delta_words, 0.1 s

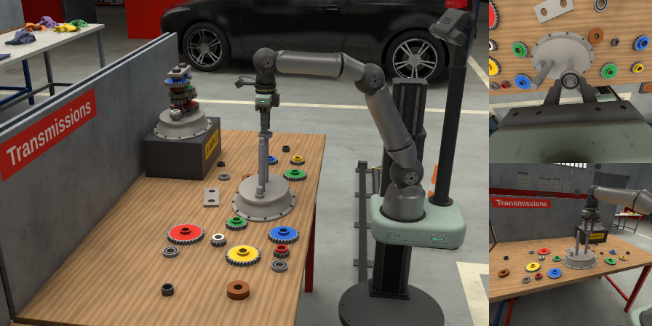R 59 609 1726, 0 100 0, 21 0 98, 36. Camera 863, -1 39 92, 100 2 0

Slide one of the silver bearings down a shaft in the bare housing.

R right 0 close 8
